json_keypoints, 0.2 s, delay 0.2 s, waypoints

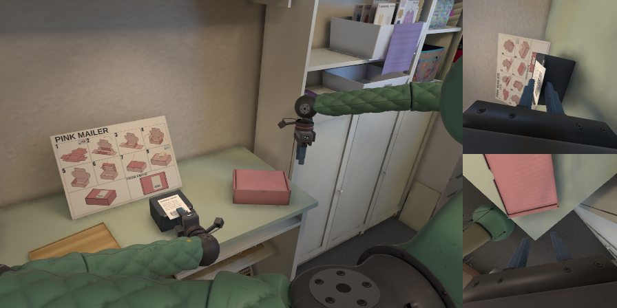R 814 -263 154, -14 7 -99, 89 -42 -16, 43. L 757 244 76, 99 3 -16, -16 0 -99, 22. Base. Camera -66 473 782, 78 -39 -49, -42 -91 4
{"right": {"points": [831.6, -271.4, 272.9, 786.2, -249.6, 159.5, 842.7, -275.9, 149.4]}, "left": {"points": [638.7, 241.1, 94.5, 753.9, 244.1, 54.7, 760.5, 244.3, 96.3]}, "base": [0.0, 0.0, 0.000]}

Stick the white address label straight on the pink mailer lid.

{"right": {"points": [831.6, -271.7, 273.4, 786.7, -249.6, 159.9, 843.2, -275.8, 150.0]}, "left": {"points": [638.5, 242.0, 95.1, 755.2, 244.0, 65.3, 758.5, 244.1, 85.2]}}
